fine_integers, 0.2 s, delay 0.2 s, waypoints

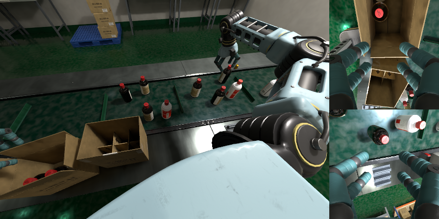R 429 -626 1098, -13 -32 -94, -32 -88 35, 44, tips 19 -30 131, 19 30 131, -19 30 131, -19 -30 131. L 407 330 1142, 0 0 -100, 99 -14 0, 44, tips 19 30 131, 19 -30 131, -19 -30 131, -19 30 131. Base. Head -30 56. Camera 115 -36 1483, 48 -28 -83, -50 -87 0
42933,-62594,109763,27501,-4805,-1022,4374,1861,-3016,13106,1857,2978,13132,-1857,2996,13125,-1857,-2990,13089,40739,32981,114203,-23699,-20588,-32,4361,1860,3020,13112,1857,-2962,13125,-1857,-2978,13116,-1857,3013,13134,0,0,0,-5221,9765

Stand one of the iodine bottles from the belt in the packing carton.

41935,-64328,102763,27506,-4802,-1002,4380,1862,-3074,13096,1857,2974,13138,-1857,2993,13130,-1857,-3072,13076,40719,32889,114197,-23784,-20456,-16,4336,1860,2982,13140,1857,-2973,13130,-1857,-3001,13120,-1857,3045,13137,19,-19,5,-5206,9765
